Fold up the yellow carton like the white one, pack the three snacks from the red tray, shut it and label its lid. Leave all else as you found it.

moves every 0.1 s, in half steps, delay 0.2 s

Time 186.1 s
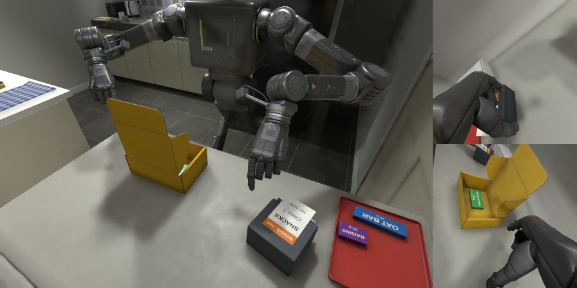C538 R412590420500600500541500409071t515488623i515606624m507544574r490540566l478539560e380565512 L526601345496600492544508590043t515493624i515414625m506456574r490460566l479461560e609567404

L604498464
L604498464502500498500
L602496466502500498500
L600498466
L602502466502500498500
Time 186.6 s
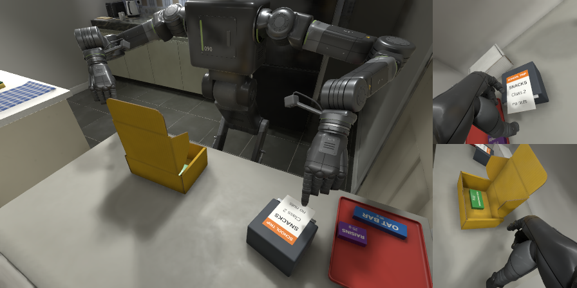C538 R412590420500600500541500409071t515488623i515606624m507544574r490540566l478539560e380565512 L554602334497600495544506589043t515493624i515414625m506456574r490460566l479461560e622551413

L592522470504500498500
L574548474504500496500
L547564485506500496500
L522558493
L504538498502500498500
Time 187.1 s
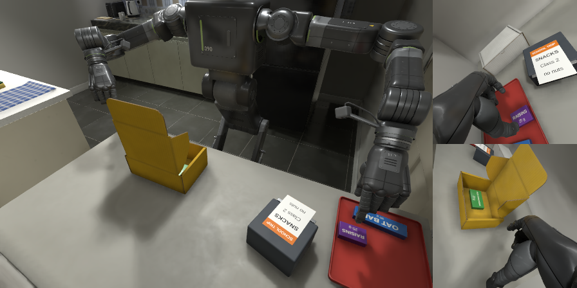C538 R412590420500600500541500409071t515488623i515606624m507544574r490540566l478539560e380565512 L579607325498600498544503590043t515493624i515414625m506456574r490460566l479461560e625545416

L498516502
hold
hold
hold
hold
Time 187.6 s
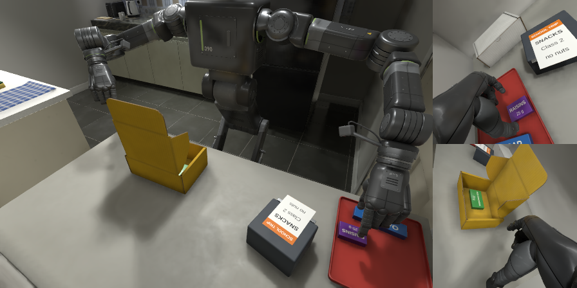C538 R412590420500600500541500409071t515488623i515606624m507544574r490540566l478539560e380565512 L582616324500600500544500590043t515493624i515414625m506456574r490460566l479461560e624550415

hold
L496498502
hold
L496496502
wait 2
L498518500
L498536500
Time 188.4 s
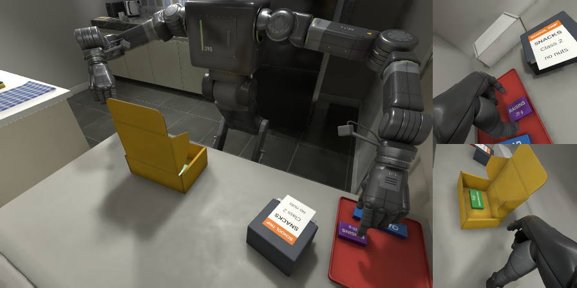C538 R412590420500600500541500409071t515488623i515606624m507544574r490540566l478539560e380565512 L581616325500600500544500590043t515493624i515414625m506456574r490460566l479461560e624550415

L498548502
L498546500
L498540500e492518496
L498532502e494512496
L498516502
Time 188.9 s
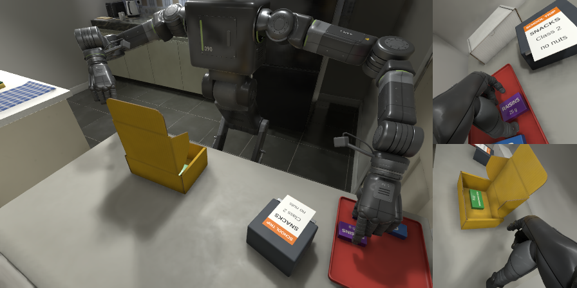C538 R412590420500600500541500409071t515488623i515606624m507544574r490540566l478539560e380565512 L581625324500600500544500590043t515493624i515414625m506456574r490460566l479461560e622555414

hold
hold
hold
Lt500497500i500503500
Lt500495500i500505500
hold
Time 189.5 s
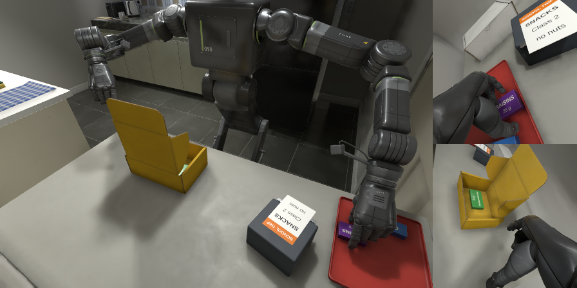C538 R412590420500600500541500409071t515488623i515606624m507544574r490540566l478539560e380565512 L581630324500600500544500590043t515493624i515414625m506456574r490460566l479461560e621556414

Lt500496500i500505500
Lt500496500i500505500
Li500505500
Lt500497500i500505500
Lt500496500i500505500
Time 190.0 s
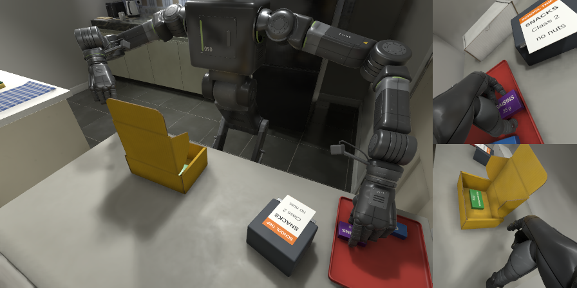C538 R412590420500600500541500409071t515488623i515606624m507544574r490540566l478539560e380565512 L581630324500600500544500590032t515486624i515422625m506456574r490460566l479461560e622556414

Lt500496500i500505500
Lt500496500i500505500
Lt500496500i500505500
Lt500498500i500503500
Lt501494499i501506498m500500498r500500499l500500499
Lt501489498i501511497m500500497r500500497l500500497
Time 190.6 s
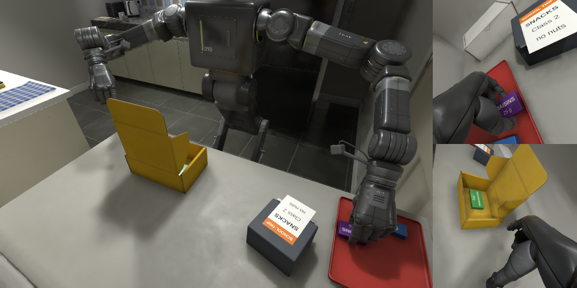C538 R412590420500600500541500409071t515488623i515606624m507544574r490540566l478539560e380565512 L581630324500600500544500590025t515482624i515428626m506456574r490460566l479461560e622556414

L500494500t501489498m500500497l501500497
L500470500t501488498i501511498m500500497r500500497
L498444502498500500500m500500497r500500497l501499497
L492420505496500502500m500500497
L484408507t500489498m500500497r500500497l500500498
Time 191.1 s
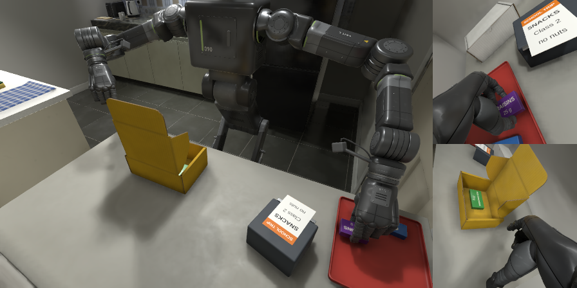C538 R412590420500600500541500409071t515488623i515606624m507544574r490540566l478539560e380565512 L581626324500600500544500590023t515481624i515429625m506456570r490460563l479461557e622555414

L465408514496500502500m500500497r500500497l500500498
L443420521
L422442527498500502500m500500497r500499497l500499498
L408464532498500502500
L398484536498500502500
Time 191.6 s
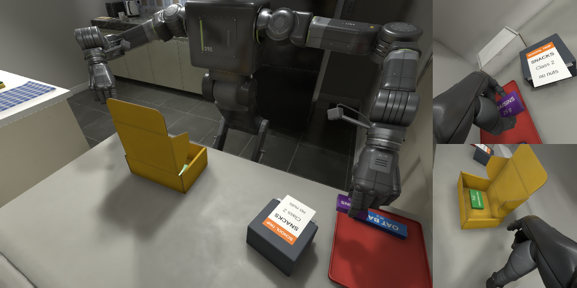C538 R412590420500600500541500409071t515488623i515606624m507544574r490540566l478539560e380565512 L572604328498600496544504590023t515481624i515429625m506456566r490460558l479460553e625545416

L394494538498500502500m500499498r499499499l500499499
L394496536498500502500
L394498538498500502500
L395498538r500498499
L395500540498500500500
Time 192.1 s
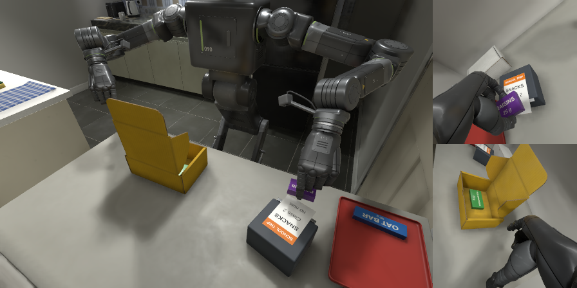C538 R412590420500600500541500409071t515488623i515606624m507544574r490540566l478539560e380565512 L545601337497600494544507590024t515481624i515429625m506455562r490458556l478459551e620554411

L397498546496500502500e442554466
L401498554e440546468
L410498565498500502500
L417500575496500502500
L429498584
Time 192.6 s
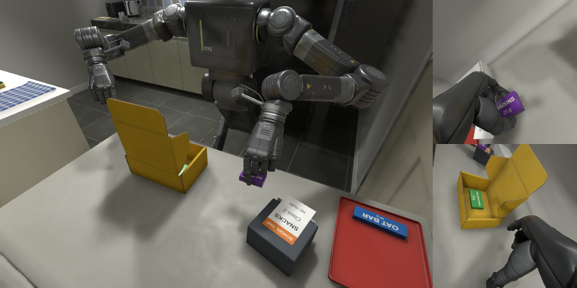C538 R412590420500600500541500409071t515488623i515606624m507544574r490540566l478539560e380565512 L518601349496600492544509590024t515481624i515429625m506455562r490457556l478459551e606570402

L438498592496502502500
L444500597496502502500
L446500599496500502500
L440498591
L429498584498500502500e401538488
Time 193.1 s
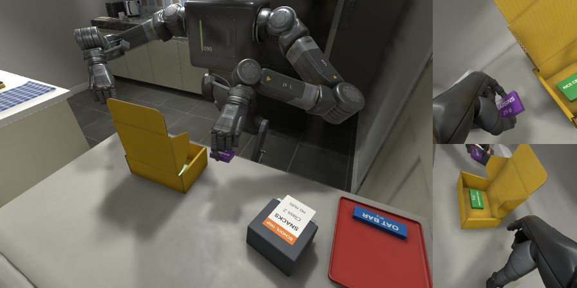C538 R412590420500600500541500409071t515488623i515606624m507544574r490540566l478539560e380565512 L500601372494599488544514589024t515481624i515429625m506455562r490457556l478459551e591581399

L418500569
L408498558
L403498550
L399498546
L399498544e385500513
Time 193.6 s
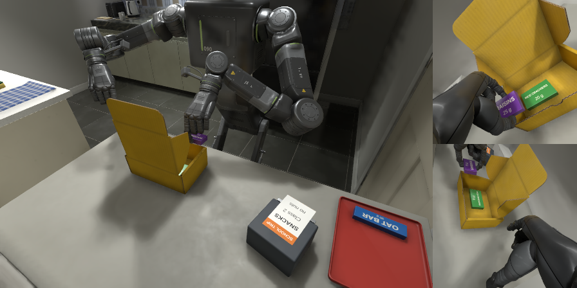C538 R411590420500600500541500409071t515488623i515606624m507544574r490540566l478539560e380565512 L479601391493599486543516589024t515481624i515429625m506455562r490457556l478459551e564591397

L401500540e393494517
L405508520502500500500e411492519
L414516499504500498500
L439518478506502498500
L466518468506502498500
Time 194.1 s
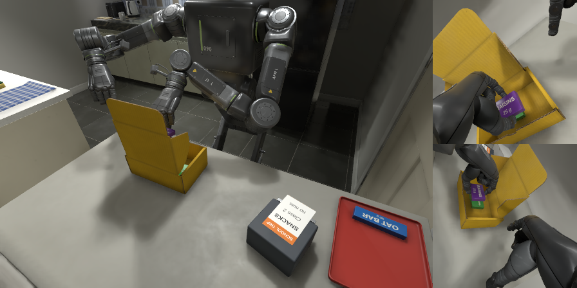C538 R411590421500600500541500409071t515488623i515606624m507544574r490540566l478539560e380565512 L452603400494599487543514589024t515481624i515429625m506455562r490457556l478459551e535592401

L489510475504500500500
hold
L504498500
hold
hold
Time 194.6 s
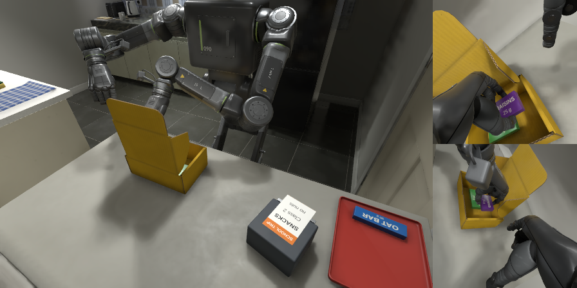C538 R411590420500600500541500409071t515488623i515606624m507544574r490540566l478539560e380565512 L445606395495599491544510589024t515481624i515429625m506455562r490457556l478459551e529591402

hold
L504498498
L506498498
L506498500
hold
hold
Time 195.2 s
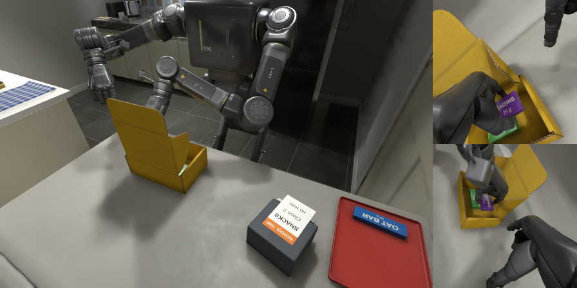C538 R411590420500600500541500409071t515488623i515606624m507544574r490540566l478539560e380565512 L445606395495599491544511589024t515481624i515429625m506455562r490457556l478459551e530591402

L500520494504500496500
L497544490510500495500
L499564490512500495500
L500572492510500497500e513518511
L502570496506500498500e513516509
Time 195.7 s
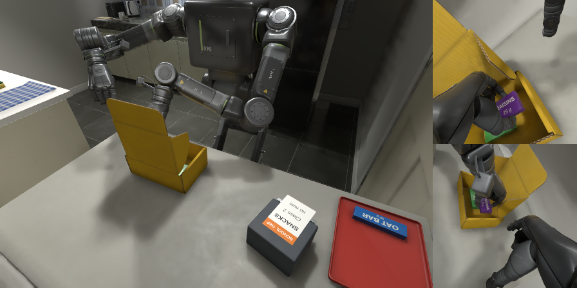C538 R411590420500600500541500409071t515488623i515606624m507544574r490540566l478539560e380565512 L445613394498600495544505590024t515481624i515429625m506455562r490457556l478459551e530592403

L502556500504500498500
L502540502
L502526502
L502512500
hold
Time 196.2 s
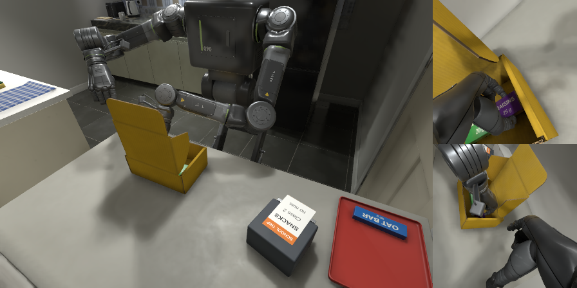C538 R411590420500600500541500409071t515488623i515606624m507544574r490540566l478539560e380565512 L445628393501600500544499590024t515481624i515429625m506455562r490457556l478459551e533596406

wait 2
Lt501494499i501506499
Lt500499500i500501500
Lt500501500i500499500
Lt500502500i500498500
Lt500502500i500498500
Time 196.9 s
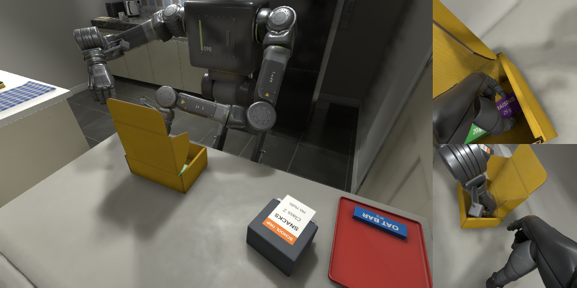C538 R411590420500600500541500409071t515488623i515606624m507544574r490540566l478539560e380565512 L445629393500600500544500590025t515482624i515428625m506455562r490457556l478459551e533597406

Lt500503500i500498500
Li500497500m500500501
Lt500501500i500496500m500501505r500501502l501502503
Lm500502507r500502506l500502505
Lm500502508r500502504
L502484502498500502500m500500506r500502506
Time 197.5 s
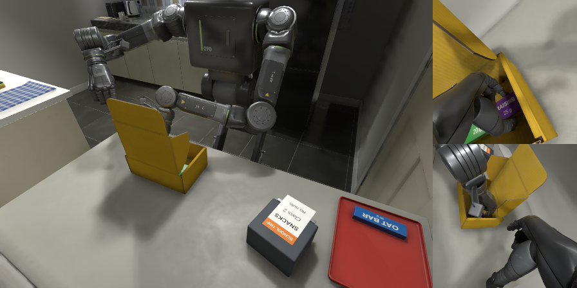C538 R411590420500600500541500409071t515488623i515606624m507544574r490540566l478539560e380565512 L445629393500600500544500590030t515485624i515424625m506456564r490457556l478459552e533597406

L502458502496500502500m500499504r500501505l501500502
L504430502494500504500m500499503
L504406504492500505500l501500502
L515400519488500505500r500500501l500500502e487472481
L533410544486500507500r500500501e495482486
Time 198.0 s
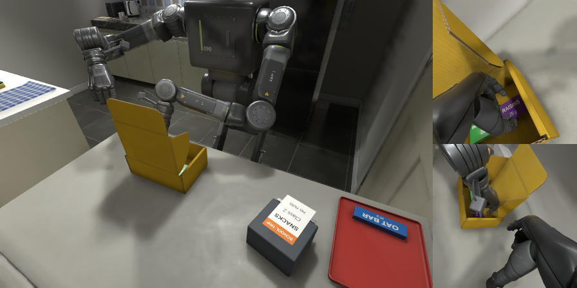C538 R411590420500600500541500409071t515488623i515606624m507544574r490540566l478539560e380565512 L445622393499600498544503590031t515485624i515422625m506456573r490460565l479461557e532595405

L562436542486500505500e523496487
L589462513492500504500l500500501e557504481
L603484484496500502500e587506479
L610496467e607504481
L609500459e615498485
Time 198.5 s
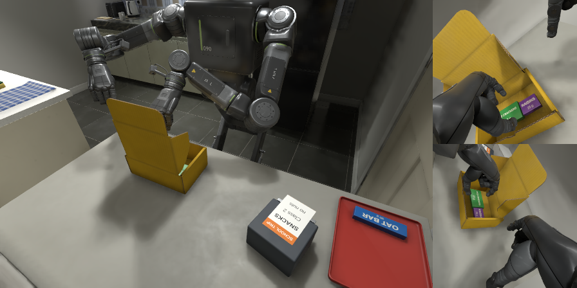C538 R411590421500600500541500409071t515488623i515606624m507544574r490540566l478539560e380565512 L456602399493599486544515589031t515485624i515422625m506456574r490460566l478461559e537592400

L607500458e619492491
L601498454e620482497
L597498446e624472502
L590500433502500498500e622462505
L579500421504502498500
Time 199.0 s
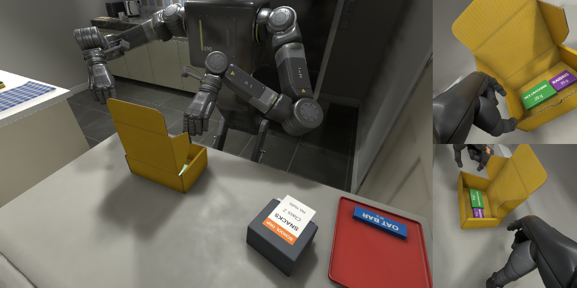C538 R411590420500600500541500409071t515488623i515606624m507544574r490540566l478539560e380565512 L484601389493599486544516589031t515485624i515422625m506456574r490460566l478461560e567591397

L568498410504502498500
L560498405504502498500
L562498408504502498500
L570498412502504498500
L581498423502504498500
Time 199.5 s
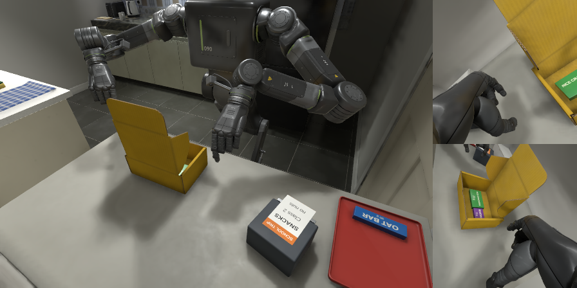C538 R412590420500600500541500409071t515488623i515606624m507544574r490540566l478539560e380565512 L504602367494599489545512588031t515485624i515422625m506456574r490460566l478461560e594579399

L590496433502502498500
L595496446502502498500
L601498458502502498500
L606498468502502500500
L608498477502504500500
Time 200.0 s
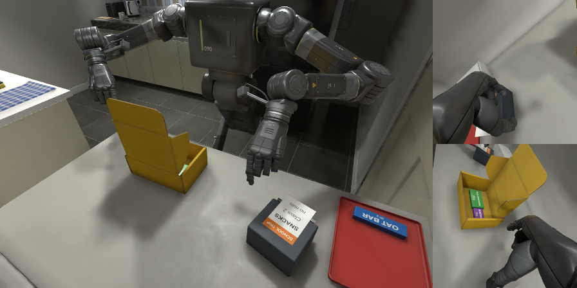C538 R412590420500600500541500409071t515488623i515606624m507544574r490540566l478539560e380565512 L526602348496600492548509587031t515485624i515422625m506456574r490460566l478461560e611566405

L609498481
L609498481500502498500
L607498483502504498500
L609498483
L609496481502502498500e512440531
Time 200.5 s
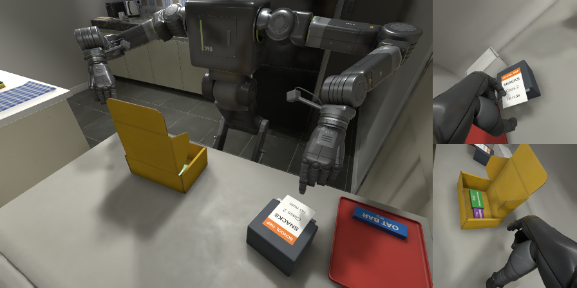C538 R412590420500600500541500409071t515488623i515606624m507544574r490540566l478539560e380565512 L555602341497600494551507586031t515485624i515422625m506456574r490460566l478461560e626542417

L609496481
L609500481502504500500
L609504481502504498500
L595520484502504498500
L575546487504502496500
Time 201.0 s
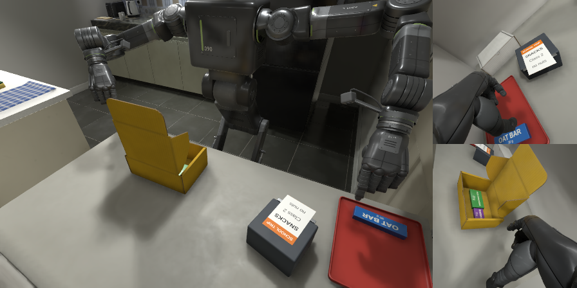C538 R412590420500600500541500409071t515488623i515606624m507544574r490540566l478539560e380565512 L585602335497600496553505585031t515485624i515422625m506456574r490460566l478461560e629528424

L549562491506502496500
L522558495
L506542500502500498500
hold
L496502502
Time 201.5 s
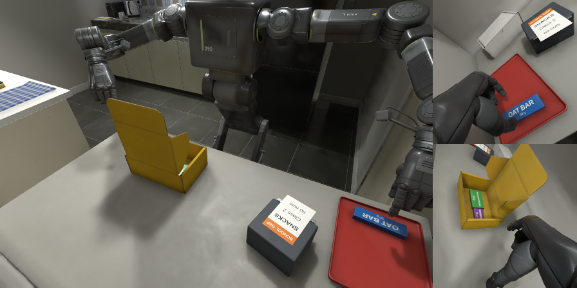C538 R412590420500600500541500409071t515488623i515606624m507544574r490540566l478539560e380565512 L603614332499600499554501584031t515485624i515422625m506456574r490460566l478461560e628535422

hold
hold
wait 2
L496496502
L494496502
hold
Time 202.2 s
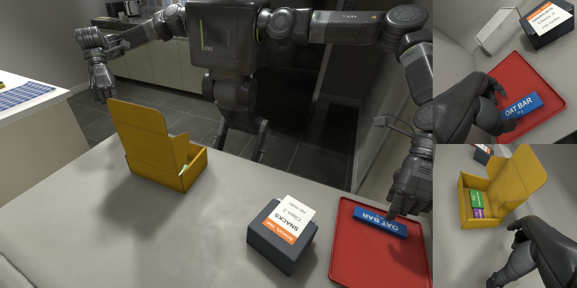C538 R412590420500600500541500409071t515488623i515606624m507544574r490540566l478539560e380565512 L603616332500600500554500584031t515485624i515422625m506456574r490460566l478461560e628536421

hold
L498516500
L498536500500502500500
L498548500
L498546500
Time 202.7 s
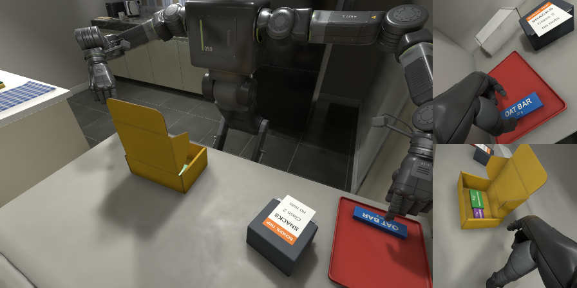C538 R412590420500600500541500409071t515488623i515606624m507544574r490540566l478539560e380565512 L602617332500600500554501584031t515485624i515422625m506456574r490460566l478461560e628537421

L498540502
L500530502500500498500
L498516502
hold
hold
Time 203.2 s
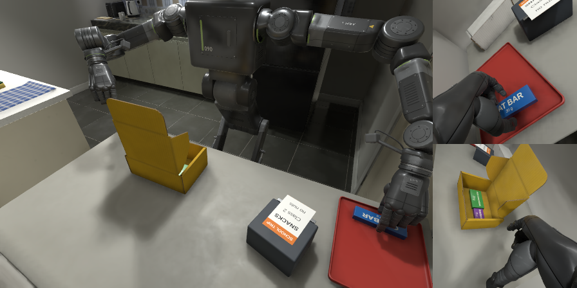C538 R412590420500600500541500409071t515488623i515606624m507544574r490540566l478539560e380565512 L602629332500600500555500583031t515485624i515422625m506456574r490460566l478461560e626543418

hold
Lt500495500i500505500
hold
Li500505500
Lt500496500i500505500
Lt500496500i500505500
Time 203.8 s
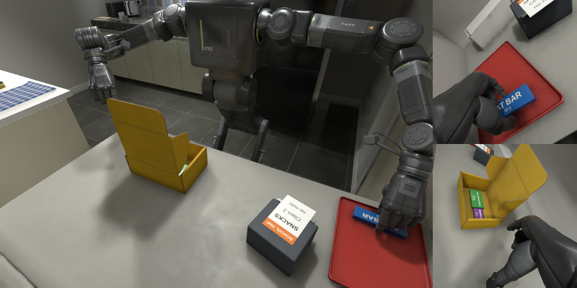C538 R412590420500600500541500409071t515488623i515606624m507544574r490540566l478539560e380565512 L602630332500600500555500583025t515481624i515426625m506456574r490460566l478461560e626544418

Li500505500
Lt500499500i500501500
Lt500497499i500504499
Lt501492498i501508498m500500497r500500497l501500498
Lt501489498i501512497
L500484500m500500497r500500497l501499497
L500460502m500500497r500500497l501500497
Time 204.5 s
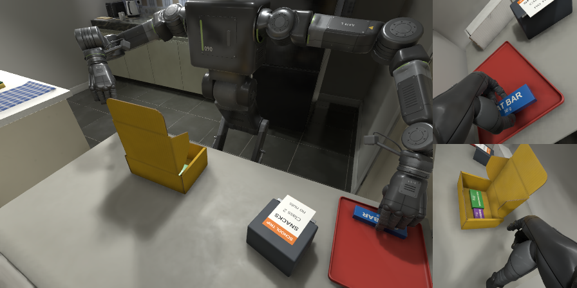C538 R412590420500600500541500409071t515488623i515606624m507544574r490540566l478539560e380565512 L602630332500600500555500583019t515477624i515431625m506456573r490460565l479461559e626544418

L496432502498500502500t501489498m500500497r500500497l501500498
L488414503496500502500m500500497r500500497l500500498
L474408506496500502500m500500497r500500497l500500498
L453412509496500502500
L431432514498498502500m500500497r500499497l500499498
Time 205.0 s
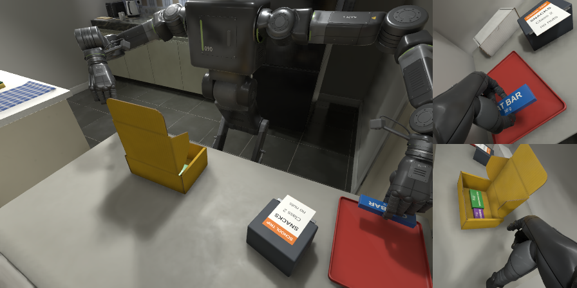C538 R412590420500600500541500409071t515488623i515606624m507544574r490540566l478539560e380565512 L601615332499600498555502584018t515477624i515431625m507456568r490460560l479460555e628537421

L413454517498498502500
L399472520498498502500t500489498m500500497l500499498
L395488520498496502500
L389496519m500499498r499499499l500499499
L391498519500496504500
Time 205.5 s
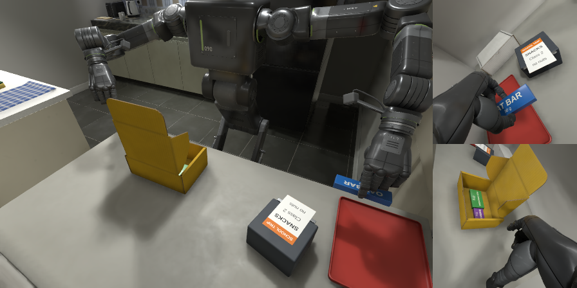C538 R412590420500600500541500409071t515488623i515606624m507544574r490540566l478539560e380565512 L580602336498600495554505584018t515477624i515431625m507456564r490459557l479459552e628529424

L391498519
L391498519498496502500r500498499
L391498519
L393498519498496502500
L390498521498496502500
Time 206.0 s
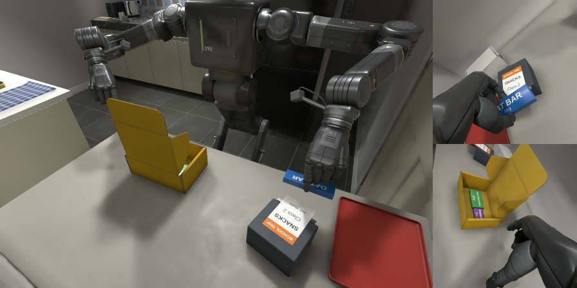C538 R412590420500600500541500409071t515488623i515606624m507544574r490540566l478539560e380565512 L551602341497600494551507586019t515477624i515431625m507455562r490457556l478458551e625544416

L390498523
L396498532498498500500
L399500544496496500500
L406498558496496502500e436548470
L417498571496498502500
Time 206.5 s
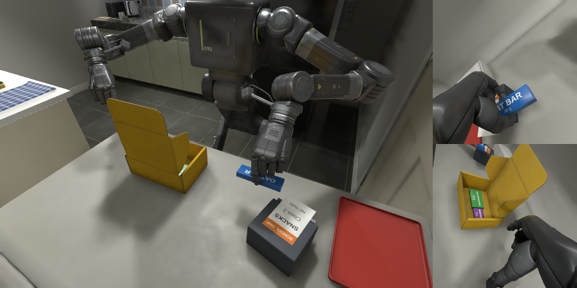C538 R412590420500600500541500409071t515488623i515606624m507544574r490540566l478539560e380565512 L523601348496600492548509587019t515477624i515431625m507455562r490457556l478458551e610568405

L429498582496498502500
L440500593496498502500
L446498597496498504500
L444500597498498502500
L436500588498498502500
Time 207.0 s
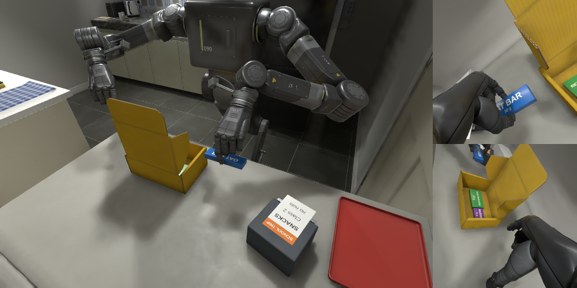C538 R411590420500600500541500409071t515488623i515606624m507544574r490540566l478539560e380565512 L503601368494599488546513588019t515477624i515431625m507455562r490457556l478458551e594580400

L425498578e394540490
L416498565e382530491
L407500552500498500500e376522494
L402504532502498500500
L405512506504500498500
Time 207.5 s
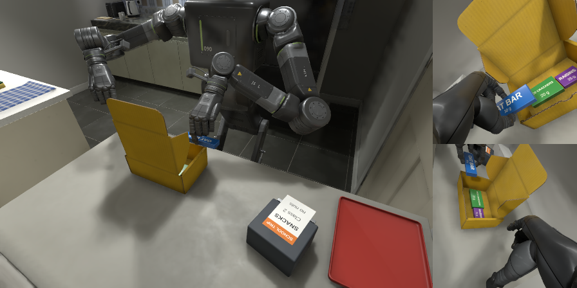C538 R411590420500600500541500409071t515488623i515606624m507544574r490540566l478539560e380565512 L483601389493599486544515588019t515477624i515431625m507455562r490457556l478458551e570591398

L427516485506502496500
L454518471506502498500
L480514471504500500500
L495508484
L502500496
